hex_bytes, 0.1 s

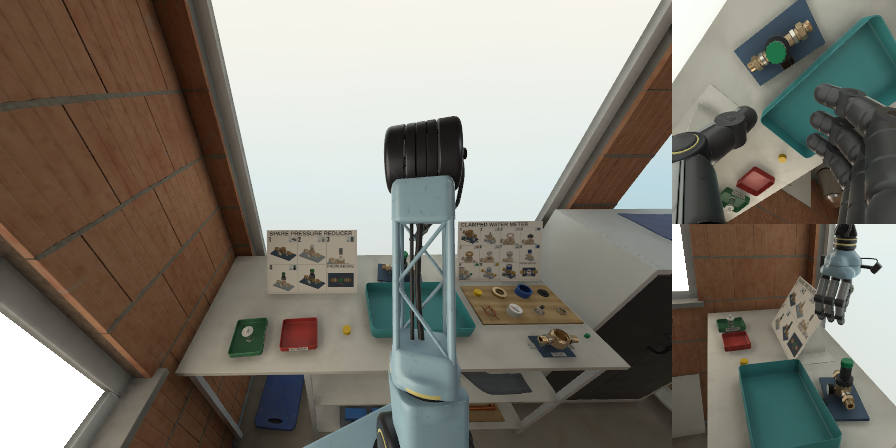R 305 540 778, -1 100 0, 68 1 -73, 56, tips 0 -41 176, 30 38 178, 0 38 178, -30 38 178. Camera 858, 0 55 84, 100 0 0

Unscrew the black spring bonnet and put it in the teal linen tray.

82C7D88448018039F5A17800800800800800800800800800800800800
